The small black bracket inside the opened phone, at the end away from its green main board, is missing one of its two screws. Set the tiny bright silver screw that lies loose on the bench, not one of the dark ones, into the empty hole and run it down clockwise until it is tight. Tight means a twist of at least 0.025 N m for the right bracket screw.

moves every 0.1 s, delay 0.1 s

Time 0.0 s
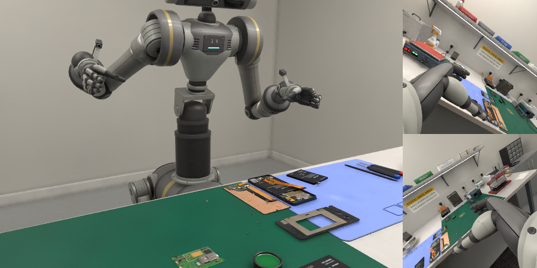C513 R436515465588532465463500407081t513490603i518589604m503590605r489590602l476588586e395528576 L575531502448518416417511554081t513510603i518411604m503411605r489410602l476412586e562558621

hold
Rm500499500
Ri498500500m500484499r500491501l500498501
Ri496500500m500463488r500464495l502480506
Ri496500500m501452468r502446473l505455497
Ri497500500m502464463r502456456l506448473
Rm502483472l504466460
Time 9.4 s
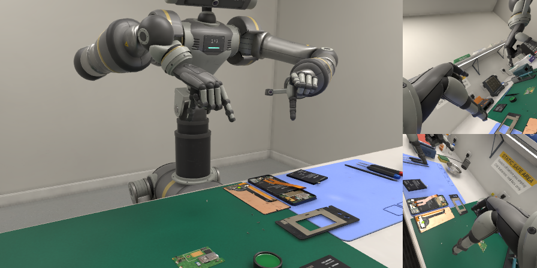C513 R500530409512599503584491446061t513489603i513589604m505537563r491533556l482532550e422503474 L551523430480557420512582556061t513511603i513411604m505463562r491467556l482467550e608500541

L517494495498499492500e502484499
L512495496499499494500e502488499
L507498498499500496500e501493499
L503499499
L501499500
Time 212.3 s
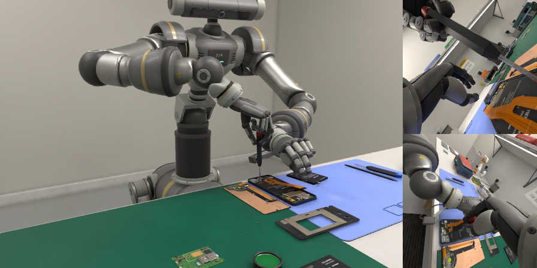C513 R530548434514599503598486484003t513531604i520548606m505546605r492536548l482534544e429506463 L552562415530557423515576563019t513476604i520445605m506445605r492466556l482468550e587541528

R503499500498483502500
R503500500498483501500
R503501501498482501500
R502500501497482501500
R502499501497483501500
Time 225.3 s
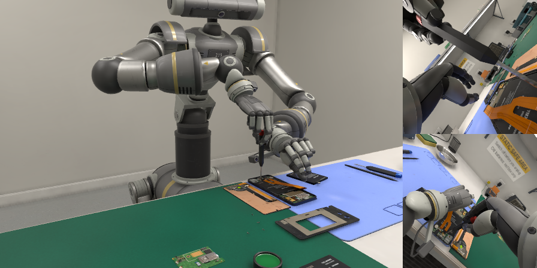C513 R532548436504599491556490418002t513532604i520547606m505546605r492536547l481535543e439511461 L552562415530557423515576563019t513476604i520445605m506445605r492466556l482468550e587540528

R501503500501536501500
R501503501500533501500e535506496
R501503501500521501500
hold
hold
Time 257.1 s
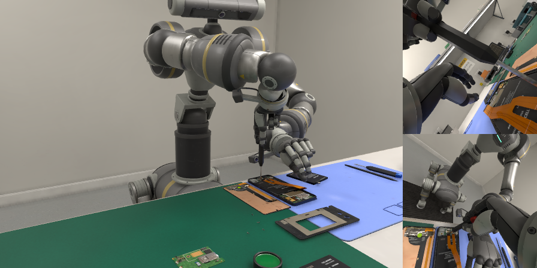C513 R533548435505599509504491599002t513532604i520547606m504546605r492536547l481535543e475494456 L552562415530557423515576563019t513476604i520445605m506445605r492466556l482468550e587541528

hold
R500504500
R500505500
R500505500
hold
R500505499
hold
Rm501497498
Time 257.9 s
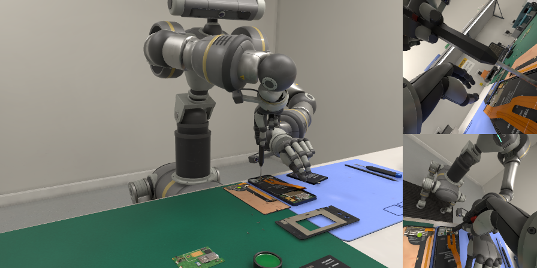C513 R533549435505599509504491599002t513532604i520547606m504545605r492536547l481535543e475494456 L552562415530557423515576563019t513476604i520445605m506445605r492466556l482468550e587541528

hold
hold
hold
R499505499500510500500
R499505499500520500500e478499497
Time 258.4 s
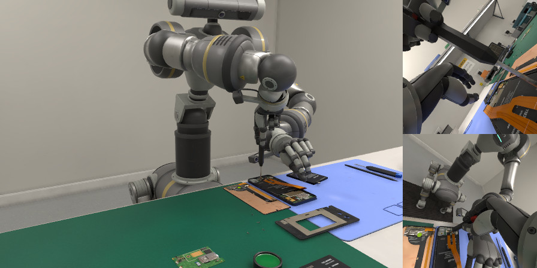C513 R533549435505599509505491599002t514532604i521547606m505546605r492536547l481535543e475494456 L552562415530557423515576563019t513476604i520445605m506445605r492466556l482468550e587541528

R498505499501525500500e471497497
R499504500501525500500i498493498m499494498
R499504500500517500500
hold
hold
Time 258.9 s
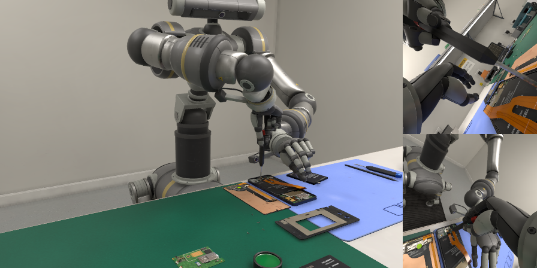C513 R533549435509599507541490591002t512532604i521546606m504547605r492536547l481535543e462493455 L552562415530557423515576563019t513476604i520445605m506445605r492466556l482468550e587541528

hold
hold
R499505499500520500500
R499505499500541500500e455496503
R497505500501549500500e448491506
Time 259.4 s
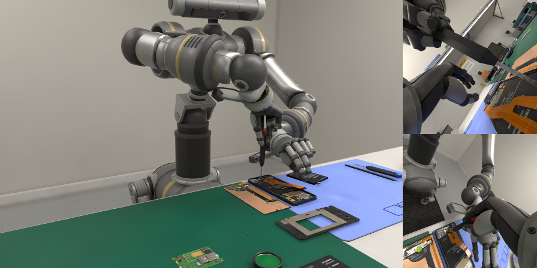C513 R533549435510599505558490581001t512532604i520546606m504546605r492536547l481535543e458493455 L553562415530557423515576563019t513476604i520445605m506445605r492466556l482468550e587541528

R498505502501546500500e456489508 Le501497498
R500504501501530499500e473493506
Rt503510497i498494497
R500505500
hold
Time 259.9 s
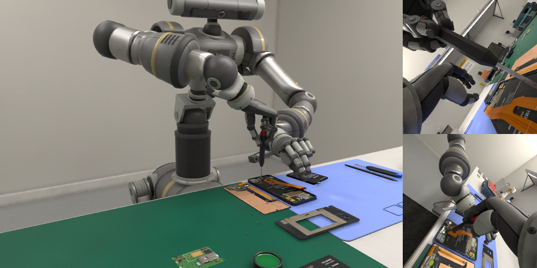C513 R533549435512599500591489540002t512532604i520546606m504546605r492536547l481535543e441489458 L552562415530557423515576563019t513476604i520445605m506445605r492466556l482468550e587540528

R499504500
hold
hold
hold
R499505501500517501500
R499505501500533502500e485476506
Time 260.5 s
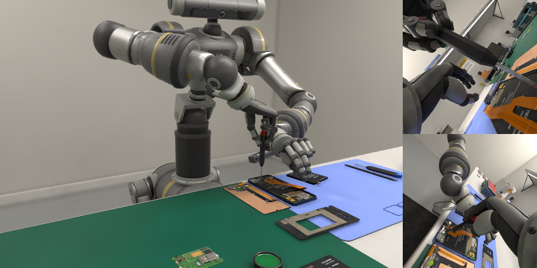C513 R533549435512599500591489540002t512532604i520546605m504546605r492536547l481535543e441489458 L552562415530557423515576563019t513476604i520445605m506445605r492466556l482468550e587540528

R498505503500531501500e492471505
R500505502500520500500e500478503
R500505501500513500500e504482502
R499505501500511500500e506482502
R500505501500510500500t504510497m501493497e510479502
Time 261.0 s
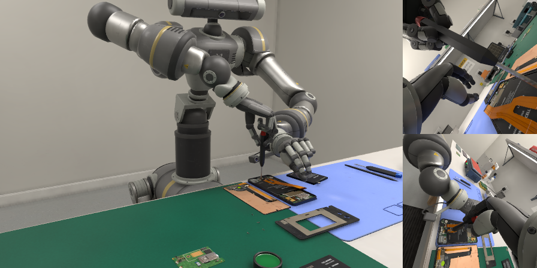C513 R533549435510599494599489498002t512532604i520546605m504546605r492536547l481535543e438477460 L552562415530557423515577563019t513476604i520445605m506445605r492466556l482468550e588540528

R500505500501510501500e514475503
R499505500501510501500e518472504
R498505501500510501500e518475504
R498505502500510501500e512484503
R500506503501513501500e497508498
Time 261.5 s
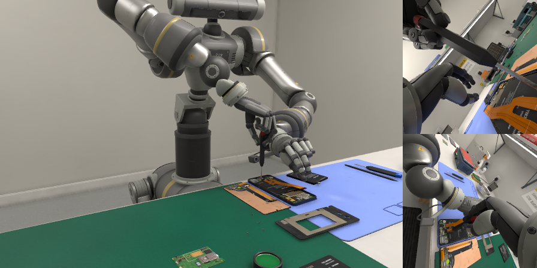C513 R532549436509599492597489480002t514532604i521547606m506546605r492536547l481535543e445464462 L552562415530557423515577563019t513476604i520445605m506445605r492466556l482468550e587540528

R500506501501519501500t500510496m499495497e482531494
R499505499500525500500e482537493
R499505498500527500500
R500504499500519500500
hold
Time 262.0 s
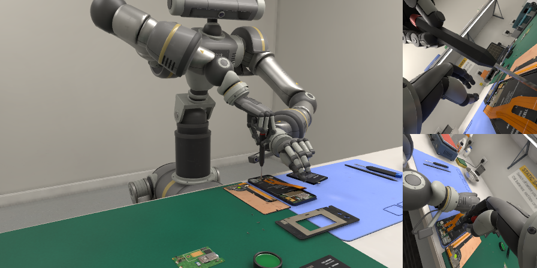C513 R533549436506599490584489447002t513532604i520547606m505546605r492536547l481535543e440473460 L552562415530557423515576563019t513476604i520445605m506445605r492466556l482468550e588540528

hold
hold
hold
R499505500500520500500e505516496
R499505501500539500500
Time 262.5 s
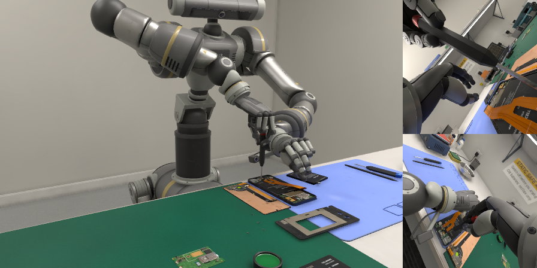C513 R533549436505599489580489442002t513532604i520547606m505546605r492536547l481535543e440475460 L552562415530557423515577563019t513476604i520445605m506445605r492466556l482468550e588540528

R501505501500547499500
R501505500500544499500e539507492
R500505501500528500500
R499504501500511501500
hold
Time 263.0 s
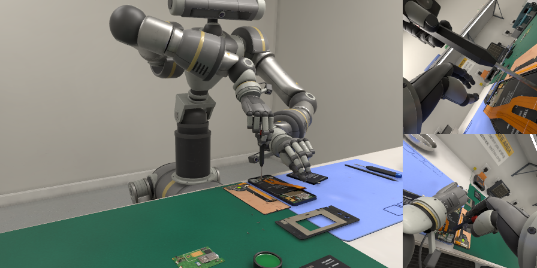C513 R533549436499599487528488405002t513532604i520547605m505546605r492536547l481535543e452480457 L552562415529557423515576563019t513476604i520445605m506445605r492466556l482468550e587540528

hold
R500505500
hold
hold
R500505500501520500500
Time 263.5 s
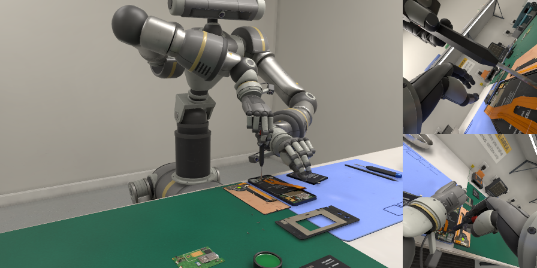C513 R533549436498599487524488404002t513532604i520547605m505546605r492536547l481535543e453480456 L552562415530557423515577563019t513476604i520445605m506445605r492466556l482468550e588540528

R500505500502539500500e537507498
R502505500502546500500e544509499
R501505500501544500500e539511501
R500505501501528500500e525509501
R500505501501511500500
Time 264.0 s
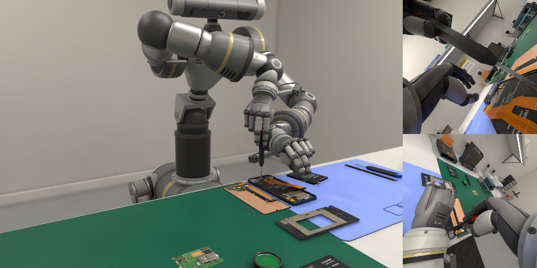C513 R533549436493599492460489409002t513532604i520547605m505546605r492536547l481535543e469483456 L552562415530557423515576563019t513476604i520445605m506445605r492466556l482468550e587540528

hold
R499505500
R499505500500500501500
hold
hold
R500505500501520499500e515503502
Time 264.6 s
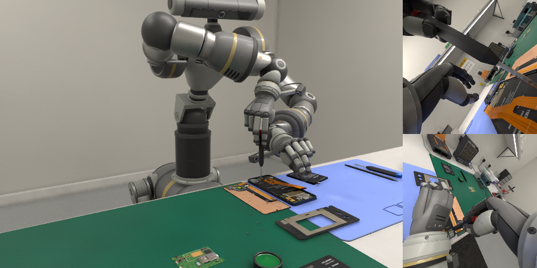C513 R533549437492599492456489411002t513532604i520547605m505546605r492536547l481535543e471484456 L552562415530557423515577563019t513476604i520445605m506445605r492466556l482468550e588540528

R500505500502539499500e531496506
R502505499502546499500e537489509
R501505499502544499500e532491509
R500505499501528499500e518498505
R500504500501511499500e506501502
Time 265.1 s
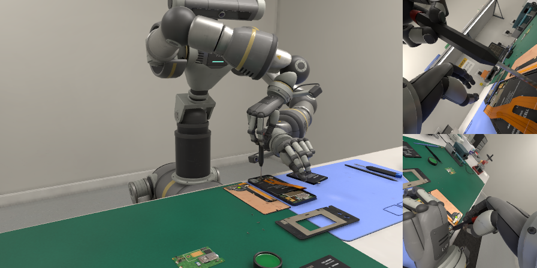C513 R533549437492600499413492451002t512532604i520546605m505546604r492536547l481535543e484480459 L552562415530557423515576563019t513476604i520445605m506445605r492466556l482468550e587540528

hold
hold
hold
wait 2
R500502500
R500500500
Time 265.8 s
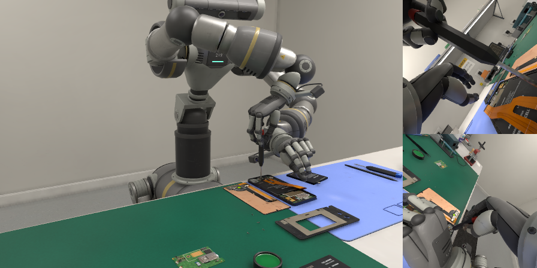C513 R533549437493600500409493460002t512532604i520546605m505546605r492536547l481535543e486480460 L552562415530557423515576563019t513476604i520445605m506445605r492466556l482468550e587540528

R499497499
R500494500500496500500e501488502
R500494501499479501500e496478503
R500497502499460502500
R498500501499450503500 L500501500
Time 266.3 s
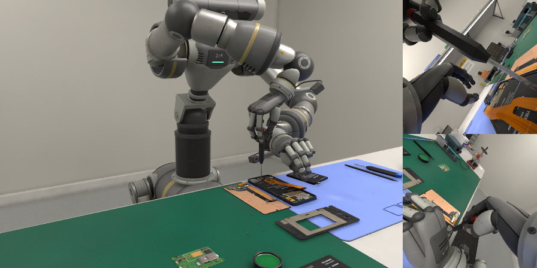C513 R533547437492600499415492448002t513532604i520547606m505546605r492536547l481535543e485475460 L552562415530557423515577563019t513476604i520445605m506445605r492466556l482468550e588540528

R498501501499449503500
R499501501499449502500
R499500501499449502500
R499500501499449502500e451504496
R499501501499452502500e450511497
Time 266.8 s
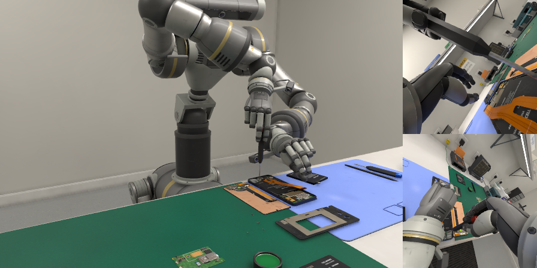C513 R533547437493599489492488401002t513532604i520547606m505546605r492536547l481535543e467469459 L552562415530557423515577563019t513476604i520445605m506445605r492466556l482468550e588540528

R499501500499470501500
hold
R501500500500499500500
hold
hold
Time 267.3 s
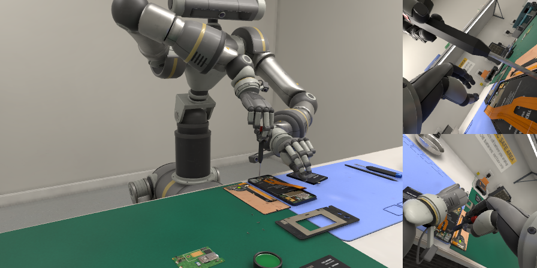C513 R533547437497599485537488408002t513532604i520547606m505546605r492536547l481535543e453472458 L552562415530557423515577563019t513476604i520445605m506445605r492466556l482468550e588540528

Re494515498
Re489528496
Re488533496
Re489533497
R500500499e490532498
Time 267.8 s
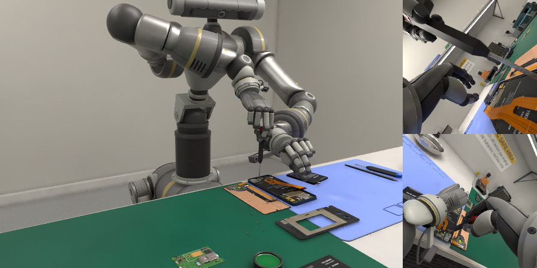C513 R532547437497599486537488408002t513532604i520547606m505546605r492536547l481535543e450481457 L552562415530557423515576563019t513476604i520445605m506445605r492466556l482468550e587540528

Re492532500
Re494532501
Re495531502
Re497531503
Re498531504
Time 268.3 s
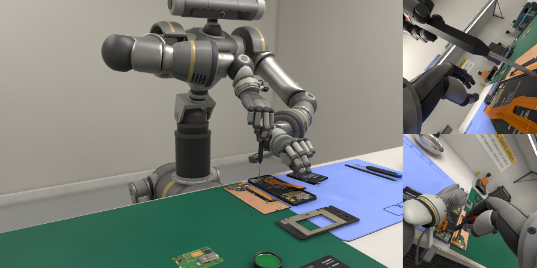C513 R533547437497599486537488408002t513532604i520547606m505546605r492536547l481535543e446498457 L552562415530557423515576563019t513476604i520445605m506445605r492466556l482468550e587540528

Re499528504
hold
R500500500
hold
hold
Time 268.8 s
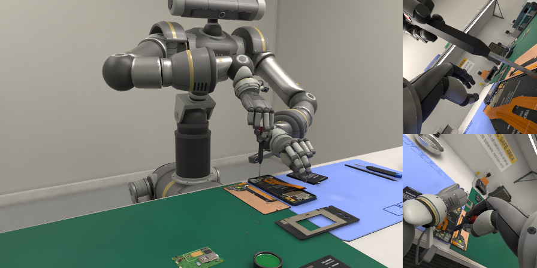C513 R533547437497599486537488408002t513532604i520547606m505546605r492536547l481535543e445508458 L552562415530557423515576563019t513476604i520445605m506445605r492466556l482468550e588540528

hold
R500501498503500498500
R500500496505497497500
R500500496504480498500
R500500498502461499500
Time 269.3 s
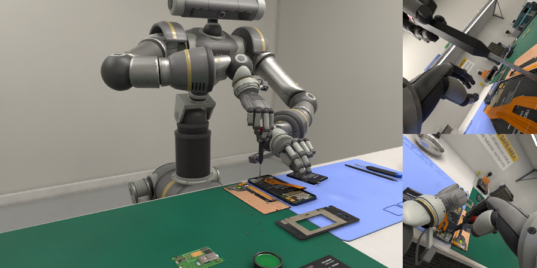C513 R532547436499599489538490408002t513532604i520547606m505546605r492536547l481535543e443508459 L552562415530557423515576563019t513476604i520445605m506445605r492466556l482468550e588540528

R498500499500454500500
R498500499500453500500e477487506
R500500498500457500500
R500498497500462499500
R500499498500463500500
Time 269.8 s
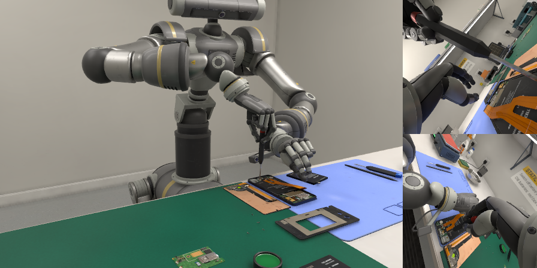C513 R532547436506600493592492461002t513532604i520547606m505546605r492536547l481535543e431504462 L552562415530557423515576563019t513476604i520445605m506445605r492466556l482468550e588540528

R500499498500463500500
R501500499500462500500e516502495
R501501500500459500500
R502500499499455500500
R502501500500452500500e543504491
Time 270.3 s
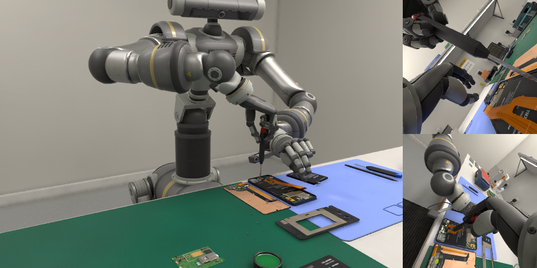C513 R532547435508600499595492529002t513532604i520547606m505546605r492536547l481535543e438505460 L552562415530557423515576563019t513476604i520445605m506445605r492466556l482468550e587540528

R502500499500451500500
R502499499499451500500
R501500500499451501500
R501500500499451501500e557490501
R502501500499451501500
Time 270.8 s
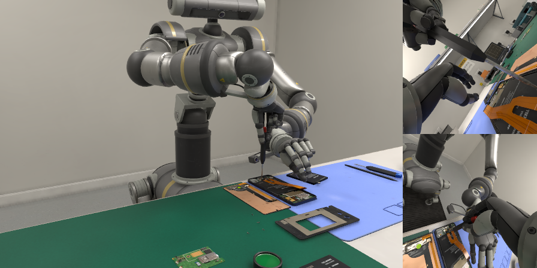C513 R533547435507600505545492589002t513532604i520547606m505546605r492536547l481535543e464505456 L552562415530557423515576563019t513476604i520445605m506445605r492466556l482468550e587540528

R502500501499455501500e548482507
R501501501499460501500e538474507
R500499500499465501500e531470507
R499502500500477501500
R500504499500491500500e508494502
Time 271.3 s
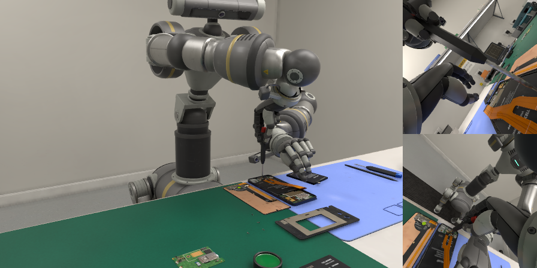C513 R534547435500600508459492591002t513532604i520547606m505546605r492536547l481535543e488494459 L552562415530557423515576563019t513476604i520445605m506445605r492466556l482468550e587540528

R499505499
hold
hold
hold
hold
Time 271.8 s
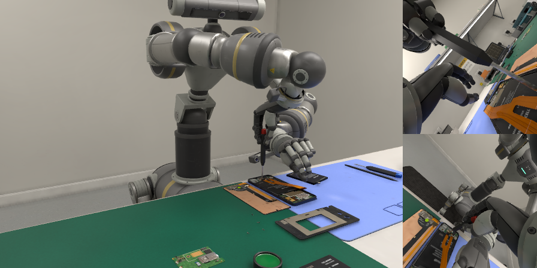C513 R534548435499600508452492588002t513532604i520547606m505546605r492536547l481535543e490493460 L552562415530557423515576563019t513476604i520445605m506445605r492466556l482468550e588540528

hold
R499500501
R497501501
R498501501
R500501500
hold
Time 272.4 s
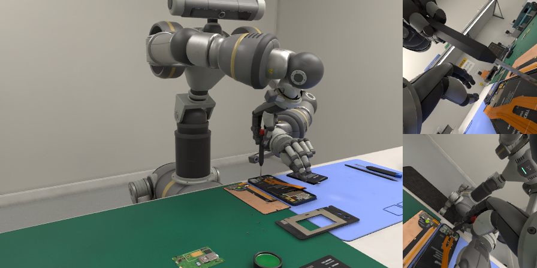C513 R533548435499600508453492588002t513532604i520547606m505546605r492536547l481535543e488493459 L552562415530557423515576563019t513476604i520445605m506445605r492466556l482468550e588540528

hold
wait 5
R500500501
R501500501
hold
hold
